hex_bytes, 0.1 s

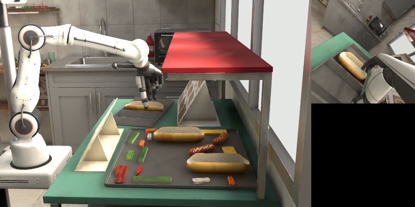R -42 447 1661, 13 99 2, 21 -4 98, 106, tips 21 3 177, 34 130 178, 9 130 178, -14 57 94, -30 55 84. Base. Camera 540, -1 27 96, 100 2 0

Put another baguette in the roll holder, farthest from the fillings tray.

76A6FB8088067AF7E0390800800800800800800800800800800800800800800800800800800
